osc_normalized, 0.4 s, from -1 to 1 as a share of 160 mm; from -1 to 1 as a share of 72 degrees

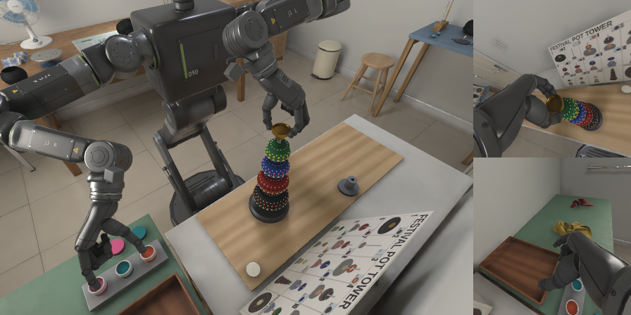R 454 -463 997, 63 10 -77, 13 -99 -2, 58, tips 15 -3 124, 15 97 125, 6 44 74, -10 41 66, -21 39 59. L 450 -20 1130, 0 0 -100, -87 -50 0, 40, tips 16 -19 124, 24 -73 125, 6 -74 125, -10 -43 56, -22 -42 51. Base. Camera 749 -382 1515, -55 41 -73, 61 79 -1

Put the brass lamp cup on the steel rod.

[0.000, 0.000, 0.000, 0.000, 0.000, 0.000, -0.22, 0.000, 0.000, 0.000, 0.000, 0.000, 0.000, 0.000, 0.000, 0.000, 0.000, 0.000, 0.000, 0.000, 0.000, 0.000, -0.001, -0.002, -0.058, 0.000, 0.004, 0.000, 0.48, -0.006, 0.001, 0.000, 0.000, 0.000, 0.000, 0.000, 0.000, 0.000, 0.000, 0.000, 0.000, 0.000, 0.000, 0.000, 0.000, 0.000, 0.000]
